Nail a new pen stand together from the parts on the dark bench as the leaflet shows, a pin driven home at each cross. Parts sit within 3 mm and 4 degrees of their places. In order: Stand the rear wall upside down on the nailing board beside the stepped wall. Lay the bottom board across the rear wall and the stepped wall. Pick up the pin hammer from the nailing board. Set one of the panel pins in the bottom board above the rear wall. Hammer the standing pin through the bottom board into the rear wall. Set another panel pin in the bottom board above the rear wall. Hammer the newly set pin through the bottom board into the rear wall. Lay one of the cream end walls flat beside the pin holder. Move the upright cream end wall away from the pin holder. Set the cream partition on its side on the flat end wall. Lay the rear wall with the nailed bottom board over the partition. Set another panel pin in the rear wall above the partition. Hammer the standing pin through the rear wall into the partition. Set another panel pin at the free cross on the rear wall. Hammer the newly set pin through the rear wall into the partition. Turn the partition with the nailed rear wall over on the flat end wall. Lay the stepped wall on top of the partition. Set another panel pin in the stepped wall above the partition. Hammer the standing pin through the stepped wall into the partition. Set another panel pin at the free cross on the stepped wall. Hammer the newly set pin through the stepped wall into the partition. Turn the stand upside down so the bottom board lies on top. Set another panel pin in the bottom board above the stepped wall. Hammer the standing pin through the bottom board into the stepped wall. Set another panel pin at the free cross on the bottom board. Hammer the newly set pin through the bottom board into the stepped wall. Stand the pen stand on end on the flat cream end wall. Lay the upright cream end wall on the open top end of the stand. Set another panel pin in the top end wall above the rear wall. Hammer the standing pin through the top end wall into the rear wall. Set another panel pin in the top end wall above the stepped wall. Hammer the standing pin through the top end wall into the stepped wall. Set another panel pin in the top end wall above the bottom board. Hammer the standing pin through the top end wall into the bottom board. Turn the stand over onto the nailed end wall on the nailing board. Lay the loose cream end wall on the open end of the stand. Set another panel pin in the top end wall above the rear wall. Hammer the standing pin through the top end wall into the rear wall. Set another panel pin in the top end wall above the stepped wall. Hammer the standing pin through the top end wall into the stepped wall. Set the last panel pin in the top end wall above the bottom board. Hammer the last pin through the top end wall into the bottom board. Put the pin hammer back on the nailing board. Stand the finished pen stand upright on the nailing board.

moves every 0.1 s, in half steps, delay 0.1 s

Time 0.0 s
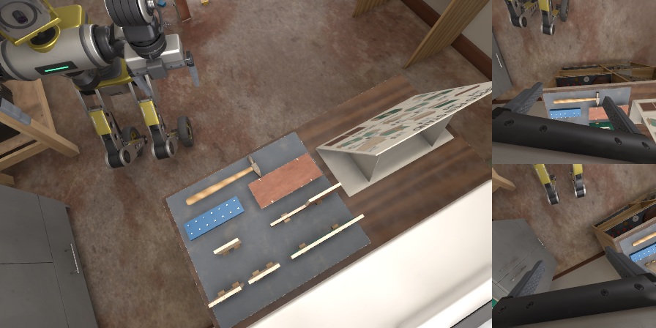C570 R358617315500600500598500519110e303592352 L447629346500600500598500519110e442597415

hold
R500496500 L500496500
R500486500e500488500 L500486500e500486500
R500474500e498472500 L500474500e500472500
R500462500e498460500 L500462500e500462500
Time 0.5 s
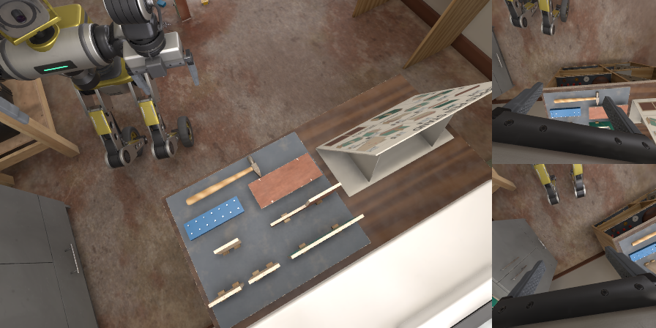C570 R358615315500600500598500519110e304591352 L447627346500600500598500519110e442596415

R500452500e504460499 L500454500e498456498
R500446500e508460500 L500446500e497454496
R500452500e504458501 L500452500e498456498
R500458500e500458500 L500458500e500458500
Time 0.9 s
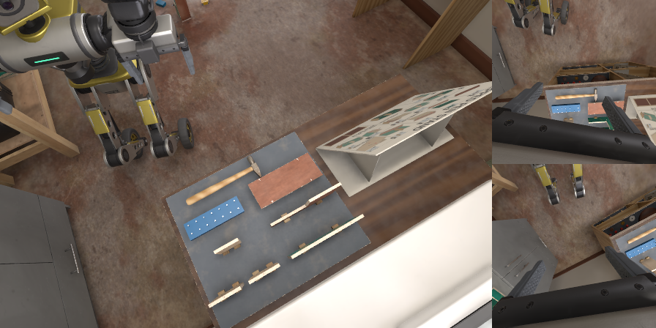C570 R358604315500600500598500519110e304583352 L447616346500600500598500519110e442587414

R500460500e500458500 L500460500e500458500
R500458500e500458500 L500458500e500458500
R500458500e500458500 L500458500e500458500
R500458500e500458500 L500458500e500458500
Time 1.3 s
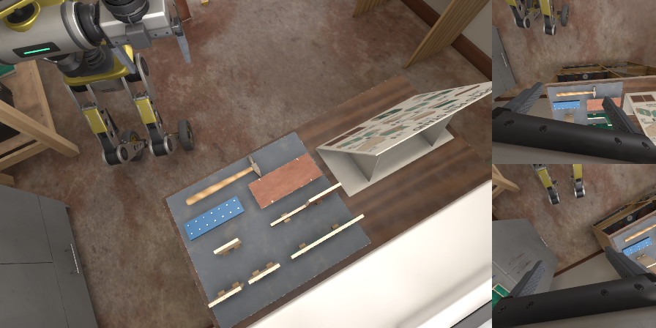C570 R358595315500600500598500519110e305574352 L447607346500600500598500519110e441577414

R500460500e500458500 L500460500e500460500
R500462500e498458500 L500460500e502460500
R500460500e498458500 L500460500e502460500
R500458500e500458500 L500460500e500458500
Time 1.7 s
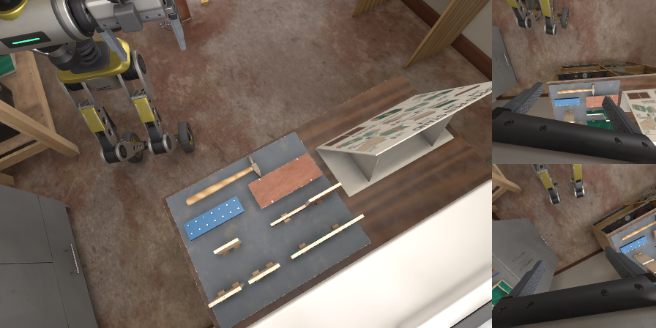C570 R358587315500600500598500519110e305565352 L447598346500600500598500519110e442569414

R500458500e500458500 L500460500e500458500
R500464500e496458499 L500462500e500460502
R500472500e489456498 L500472500e505462503
R500484500e492472500 L500484500e505478503
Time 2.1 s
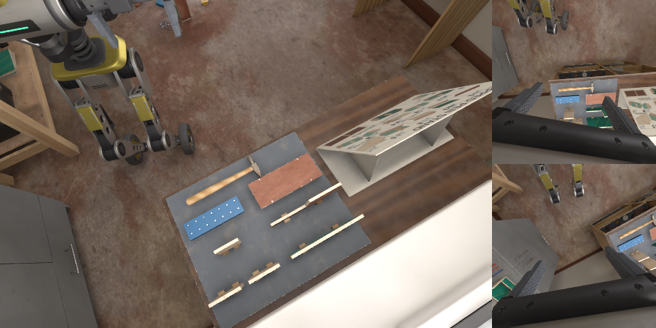C570 R358579315500600500598500519110e304556352 L447590346500600500598500519110e442560414

Le502492502
hold
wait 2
B500500502
B500500507
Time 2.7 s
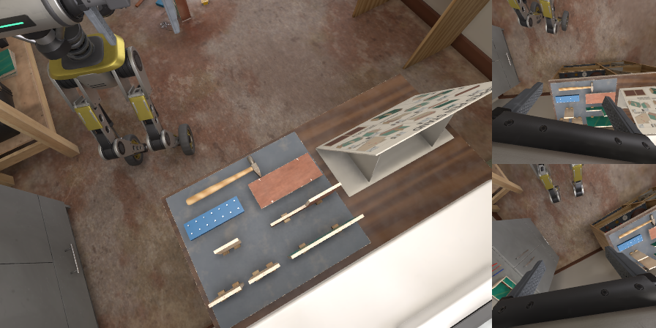C570 R357577315500600500598500519110e303552352 L447589346500600500598500519110e442557415

B500500515
B500500524
R502500500 L502500502 B500500532
B500500539
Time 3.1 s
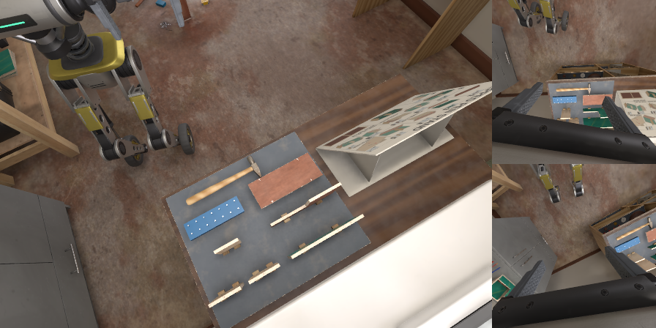C570 R361577316500600500597500523110e306552351 L449589351500600500597500523110e442557419

B500500546
L500500502 B500500553
R500498502 B500500559
B500500565
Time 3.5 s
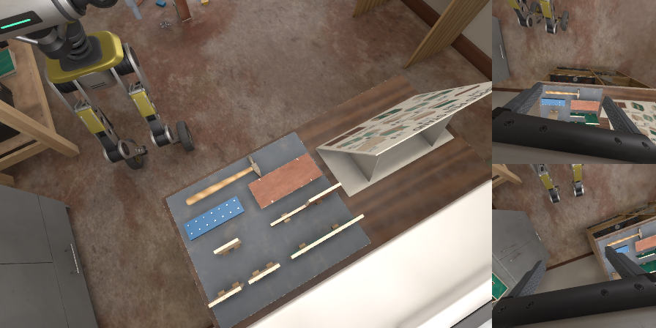C570 R374577321500600500593500536110e315552348 L457589367500600500593500536110e441557434

B500500570
B500500574
B500500578
R500500500 B500500581
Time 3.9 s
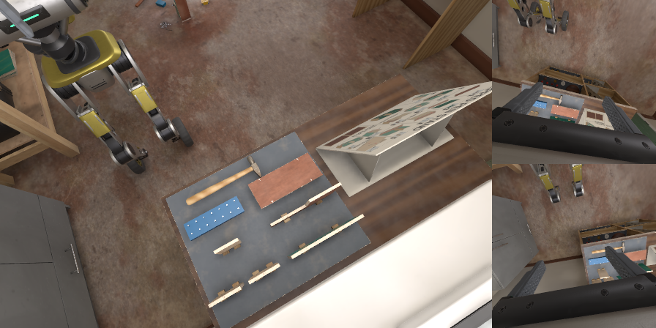C570 R393577331500600500584500554110e329552345 L464589393500600500584500554110e434557455

L500500502 B500500583
B500500584
R500500502 B500500584
B500500584
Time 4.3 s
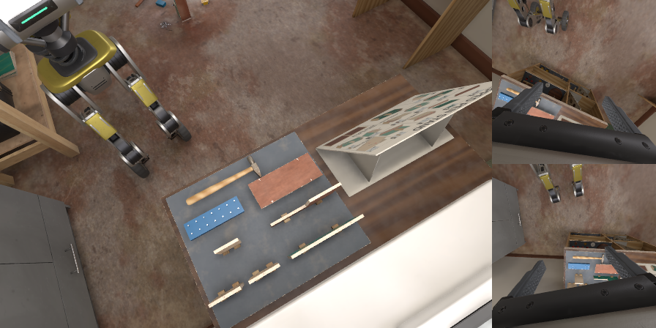C570 R412577347500600500569500573110e346552345 L465589425500600500568500573110e421557478

R500500500 B500500583
B500500581
B500500578
B500500575
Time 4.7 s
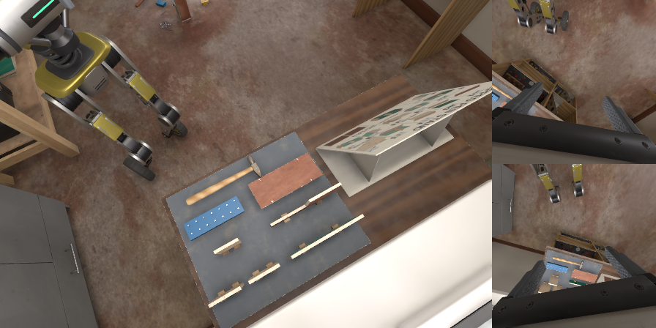C570 R426577368500600500549500587110e363552350 L459589456500600500548500588110e403557497

B500500570
B500500565
L500498498 B500500560
B500500554
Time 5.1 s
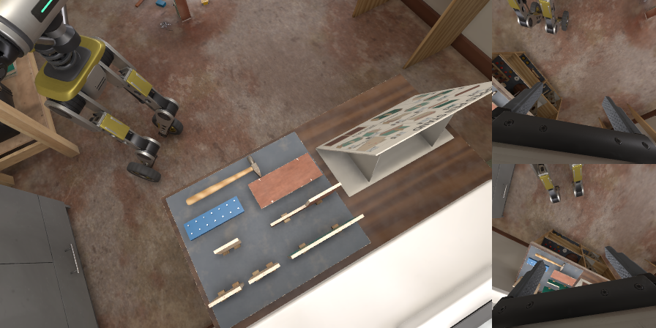C570 R433577388500600500529500596110e375552357 L447589481500600500529500596110e384557509

B500500547
R500500498 B500500540
L502500498 B500500533
B500500525
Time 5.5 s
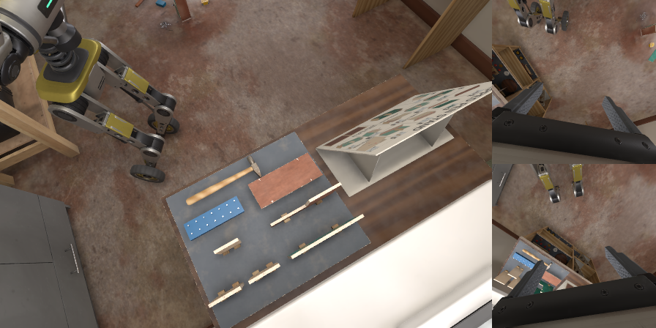C570 R436577402500600500515500599110e383552363 L436589497500600500515500599110e370557515

B500500517
R500500498 L502500500 B500500509
B503500503
B511500502
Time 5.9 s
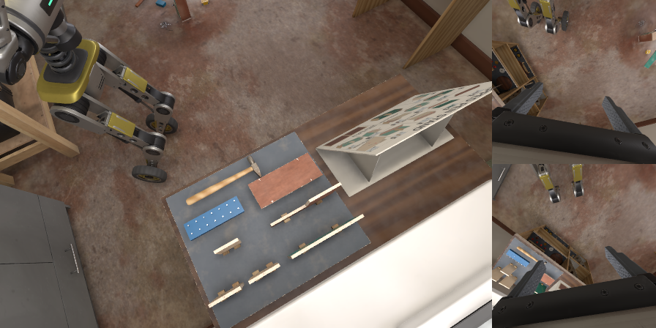C570 R436577408500600500509500600110e386552365 L432589502500600500509500600110e365557516

B522500505
L504502499 B533500508
B543500510
B551501512
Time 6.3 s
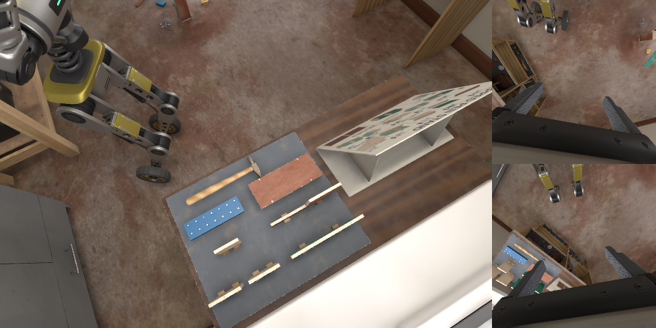C570 R444577408500600500508500600110e395552365 L438589502500600500508500600110e371557516

B558501514
B563501515
B566501516
R502500500 B568501516
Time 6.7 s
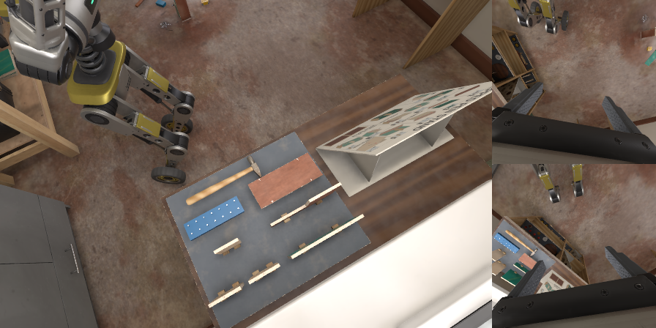C570 R469577411500600500504500600110e421552366 L459589505500600500504500600110e391557516

B568501516
B565501516
B561501515
B555501514
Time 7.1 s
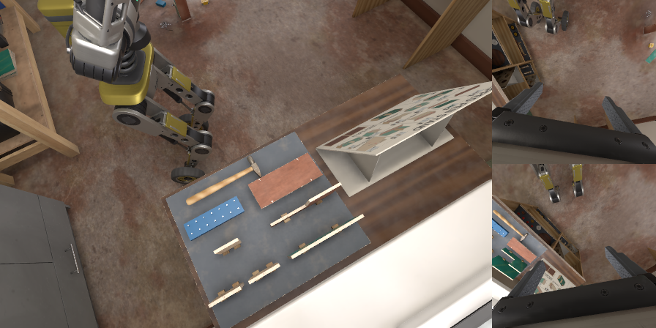C570 R498577415500600500499500600110e452552368 L484589508500600500499500600110e415557516

B548501512
B540500509
B530500507
B519500505
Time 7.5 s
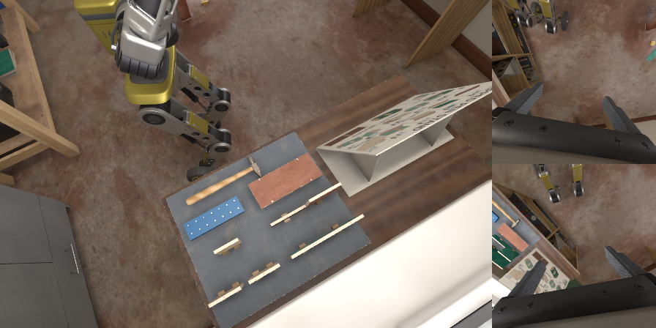C570 R519577420500600500496500600110e475552371 L501589512500600500495500600110e433557518

B508500502
B502500497
B500500490
B502500482
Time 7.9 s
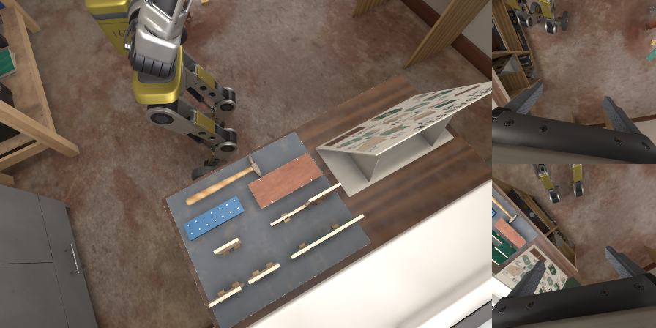C570 R524577420500600500495500600110e480552371 L506589513500600500495500600110e437557518

B504500475
B506500468
R502500498 L502500500 B507500461
L502500498 B508500454
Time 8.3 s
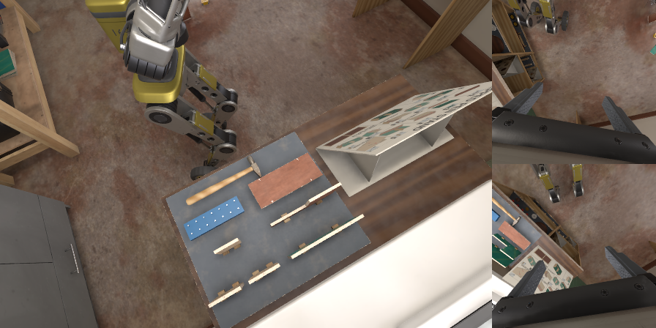C570 R526577413500600500502500600110e478552368 L514589507500600500502500600110e446557517

B508499447
B509499441
B509499436
R500500498 B510500432
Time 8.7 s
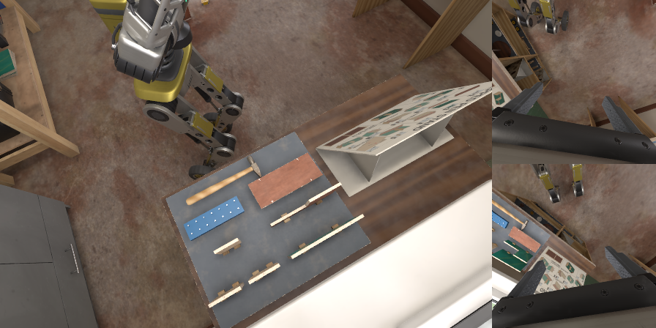C570 R528577397500600500517500598110e474552359 L531589491500600500517500599110e465557512

B511499427
B512499423
L502500498 B512499420
B512499418
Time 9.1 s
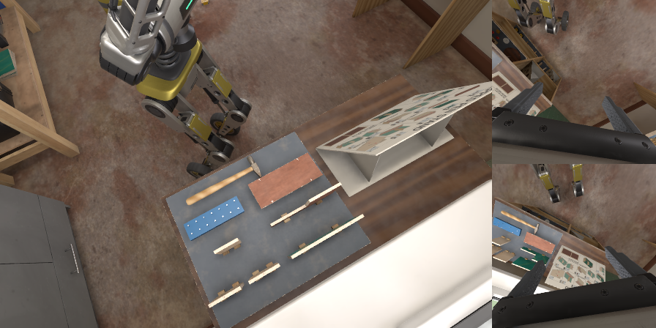C570 R527577375500600500538500592110e466552349 L550589466500600500538500593110e490557500

B512499417
B512499416
B513499415
B513499415
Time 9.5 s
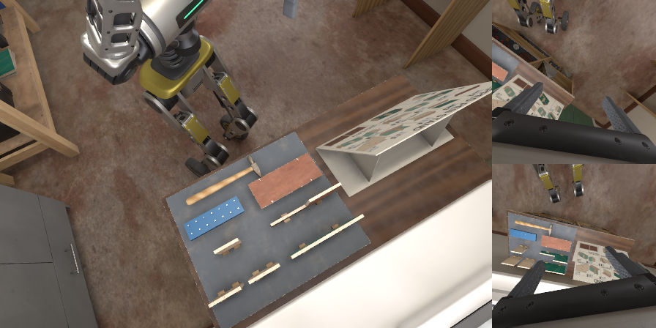C570 R520577350500600500560500580110e455552340 L565589433500600500559500581110e515557480

B512499416
B512499418
B512499421
B511500424
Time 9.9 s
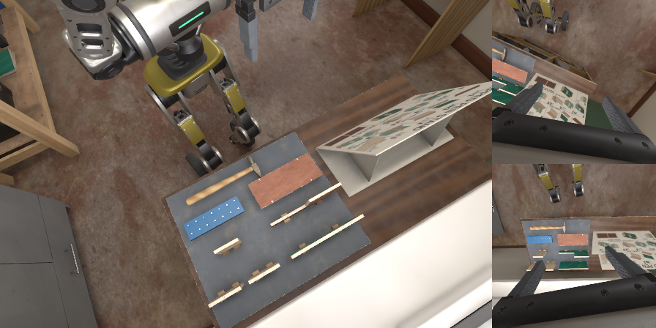C570 R506577328500600500578500563110e441552334 L571589397500600500577500563110e534557455

B511500428
B510499432
B509499437
B508499443
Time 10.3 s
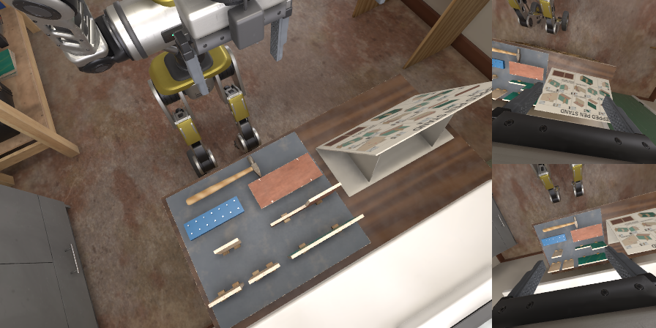C570 R491577311500600500589500545110e429552332 L569589365500600500589500545110e546557430

R500500502 B508500449
B507500455
L500500502 B506500461
R500500502 B505500468
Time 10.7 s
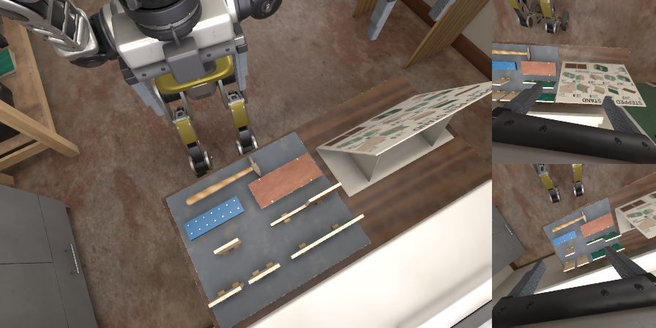C570 R478577302500600500595500530110e419552332 L563589343500600500595500530110e550557410

B504500476
B502500484
R502500502 L502500502 B501500492
hold
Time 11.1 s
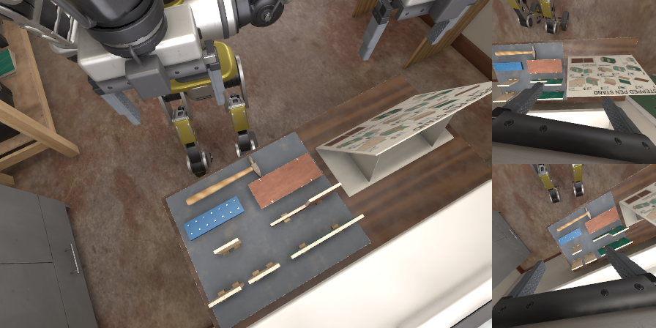C570 R471577298500600500597500523110e415552333 L559589333500600500597500523110e551557401

hold
hold
hold
hold
R502502498
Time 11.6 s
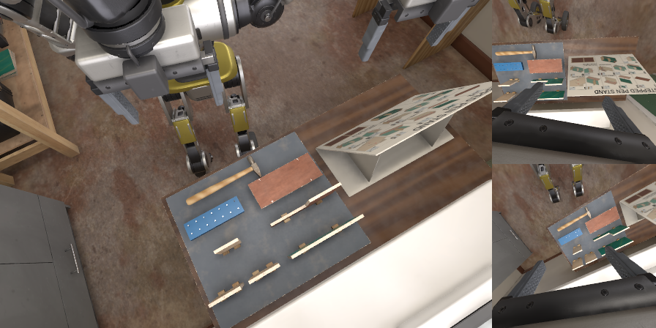C570 R471577298500600500597500522110e415552333 L559589332500600500597500523110e552557401

R503504493498500498500
R505506487495498497500
R509510482491498496500
R513514475489498496500
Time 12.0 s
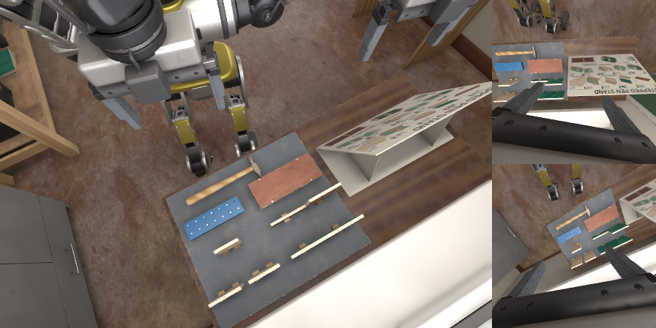C570 R472578296502600498597499523110e415552332 L559589332500600500597500523110e552557401

R516516468487496495500
R518520460484494493500e493508485
R521522455482492491500e490510482
R525522450478490490500e490510482
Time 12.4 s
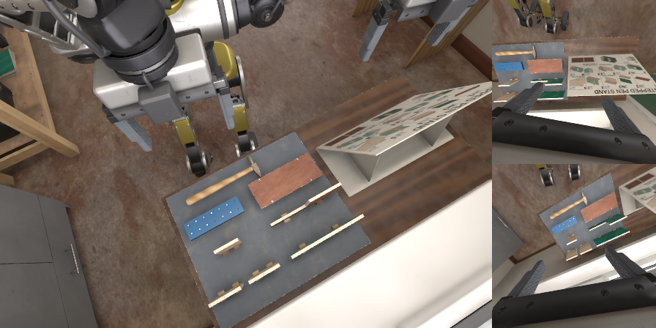C570 R475582289506599488596497527110e414553331 L559589332500600500597500523110e552557400

R530522447475488489500e488510482
R536522444471486488500e488510482
R539518443469482486500e488512480
R544514444466478484500e485514478
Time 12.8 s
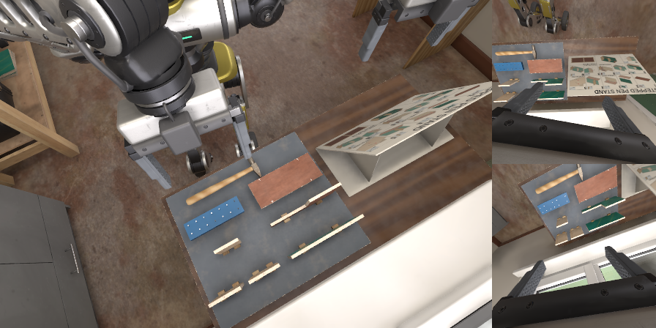C570 R482587277516594470593496536110e412555327 L559589332500600500597500523110e552557401

R550510445464474483500e485514477
R557504450462470481500e485516477
R563498459459466480500e485518475
R569490470455462479500e483520475
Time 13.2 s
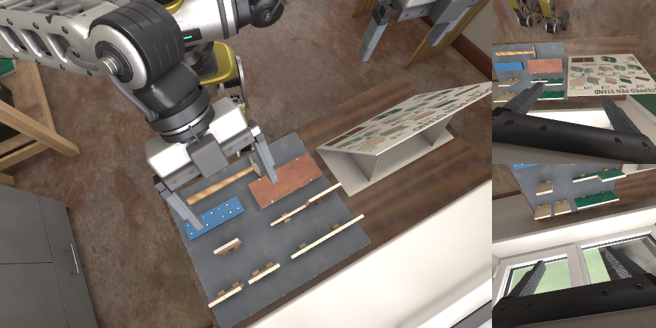C570 R493589266535580452583497555110e409559322 L559589332500600500597500523110e552557400

R572482483452458477500e480522473
R573474497452454477500e478526472
R569468508448448476500e475530466
R554466514444448477500e466538462
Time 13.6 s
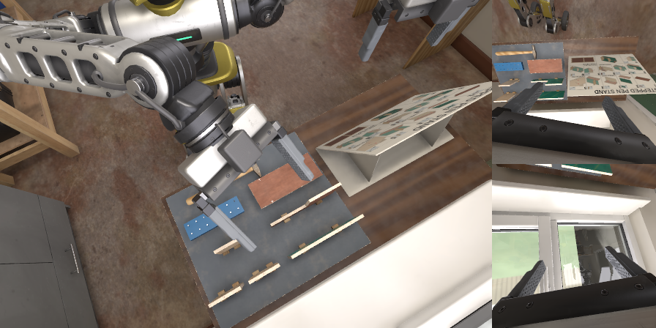C570 R508585263563554444562508578110e406564316 L559589332500600500597500523110e552557400

R529468511443454481500e457546460
R502472502444460485500e453552461
R482478493442468487500e447558462
R470484492439474490500e444562466
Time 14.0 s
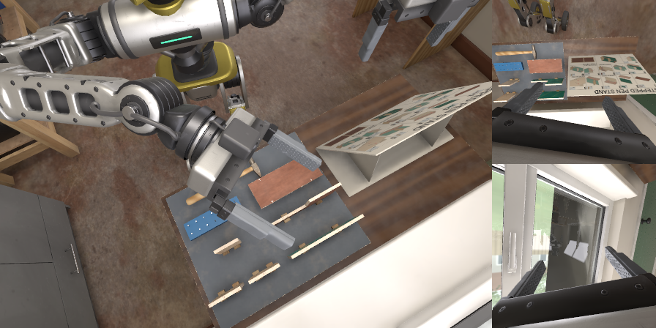C570 R513578265586522453537537585110e398573308 L559589332500600500597500523110e552557401

R462488495437476492500e443566471
R455492501436478495500
R451496508434482495500
R446504515432484495500
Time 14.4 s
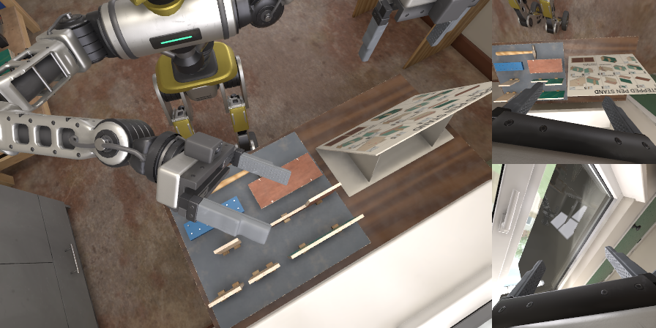C570 R504576264593498464527572564110e385586302 L559589332500600500597500523110e552557401

R443512522430486498500
R442520528429488502500
R444530534429490504500
R442540536430490508500e442558514
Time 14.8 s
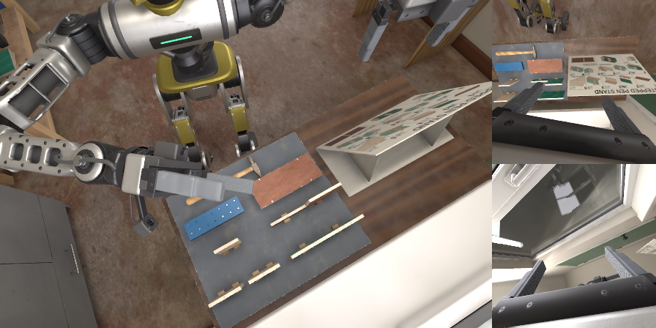C570 R492579270596483479522595522110e373600301 L559589332500600500597500523110e552557401

R442550536431492510500
R444558538431492514500
R449564539432494518500e450544526 Le500500500
R450570537435494519500e455544528
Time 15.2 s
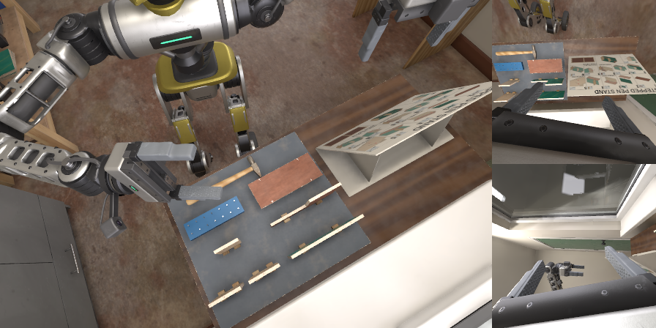C570 R480590278599484494514595473110e361612304 L559589332500600500597500523110e552557400

R451578532437494523500e451540532
R451580530440494524500e454530534
R452582526444496526500e460522533
R453582522448496527500e460522535
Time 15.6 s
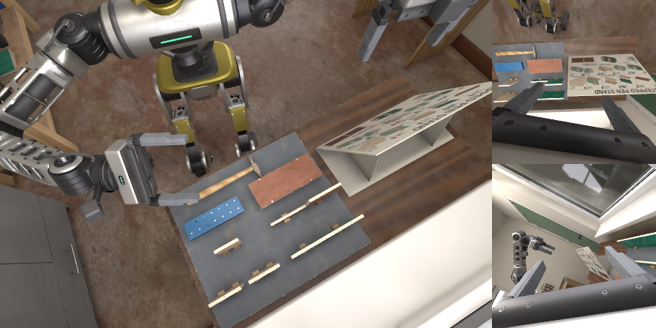C570 R469607285600500501501574433110e351620311 L559589332500600500597500523110e552557401

R455580517451494528500e464520534
R456578515453494530500e469512531
R455574511457496529500e473510530
R457568509461496528500e473506530
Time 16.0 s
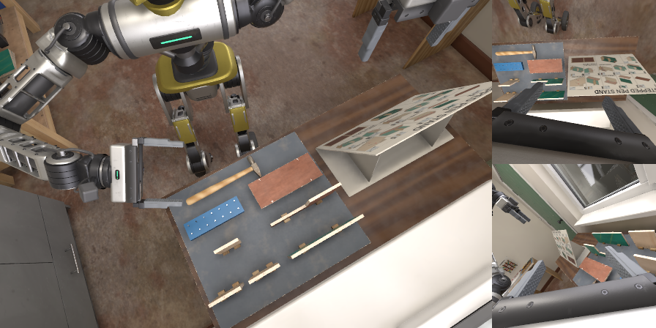C570 R460624288598521501491545411110e343624318 L559589332500600500597500523110e552557400

R458562506467496527500e477504527
R460558504471496526500e478502525
R462550502472496524500e484502522
R465542501476496521500e486500519
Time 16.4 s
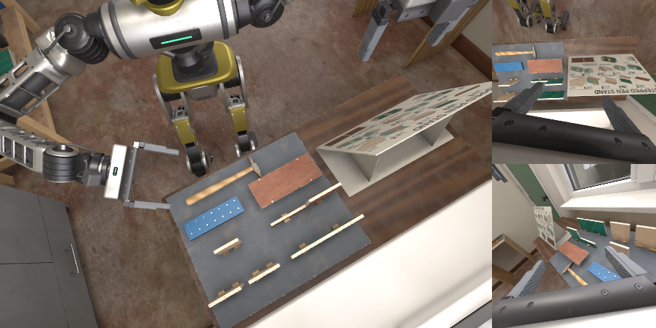C570 R451637289592539495487519403110e337625324 L559589332500600500597500523110e552557401

R471536500482496520500e487498515
R475530499485498517500e490500512
R480522500488498513500
R486516501491498508500
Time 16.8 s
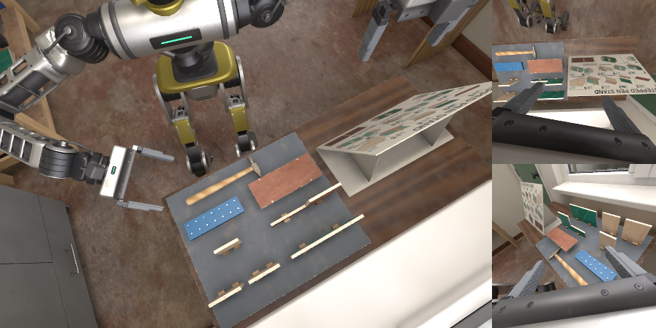C570 R444644289586551491488503401110e334625328 L559589332500600500597500523110e552557400

R492508500495500505500
R496504499
hold
hold
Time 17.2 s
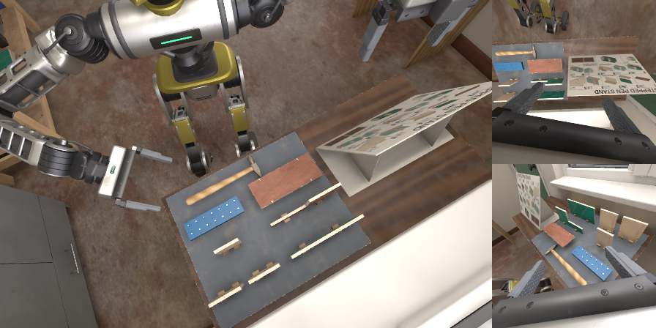C570 R443646289584553490488500401110e333625329 L559589332500600500597500523110e552557400

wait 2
L502500498498500498500
L503500493495500497500
L504498489491500496500
L505496483486502493500
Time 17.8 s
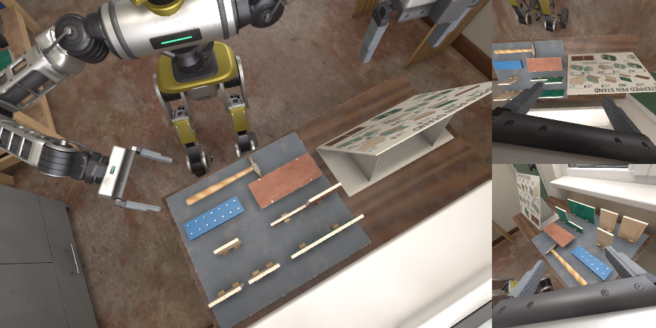C570 R443646289584553490488500401110e333625329 L559589331502600498597499523110e552557401

L505494476483502489500
L506492470479502488500
L507488466473504487500
L509480462468506484500
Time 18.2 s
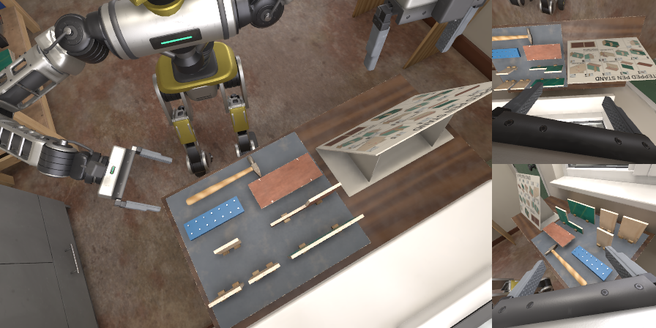C570 R443646289584553490488500401110e334625329 L560588326509598484597494522110e552557402

L505472456464506483500e509510516
L502464451459508480500e512512518
L500454449455510479500e511514522
L496440450450512475500e509514525
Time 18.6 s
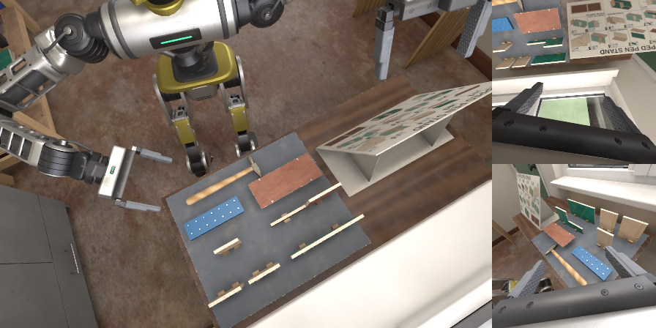C570 R443646289584553490488500401110e333625329 L561581316521588457597486519110e553559406

L495430454449514470500e509516527
L499426465449512461500
L509432482456510456500
L520444498468504453500
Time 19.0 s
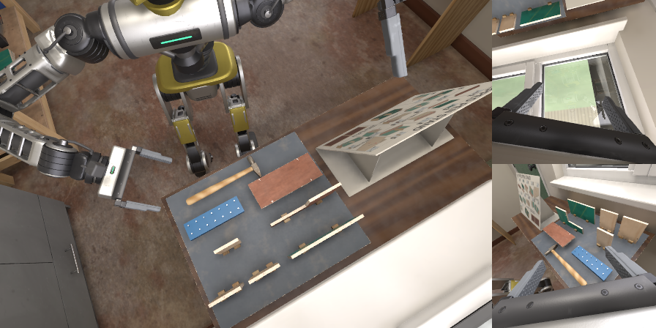C570 R443646289584553490488500401110e333625329 L561566308534559427593469518110e555562412

L528456509476498452500
L529462514481496449500
L526462519483494446500
L520458520483496446500
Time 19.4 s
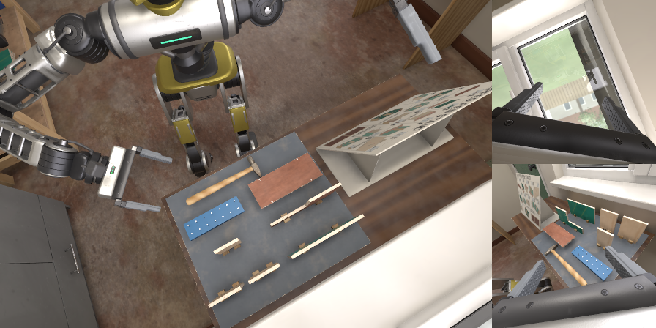C570 R443646289584553490488500401110e333625329 L567557310551530420576441526110e555565418

L514454520481502445500
L507452513478510443500e516540529
L497452505478520441500e522548526
L485456497479530439500e531564520
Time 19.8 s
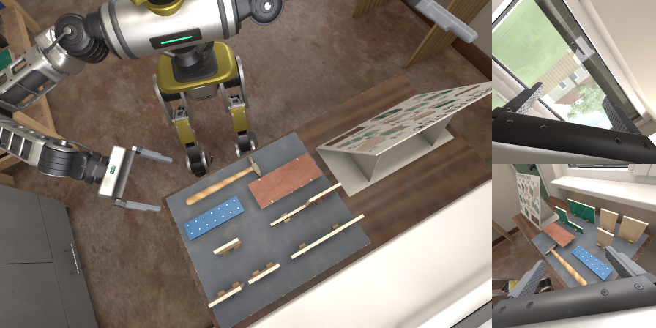C570 R443646289584553490488500401110e333625329 L569547313553496415548419534110e558572424

L470468492481536435500e540578508
L449484488482540430500e542584496
L425500484483542428500
L403516485485542424500
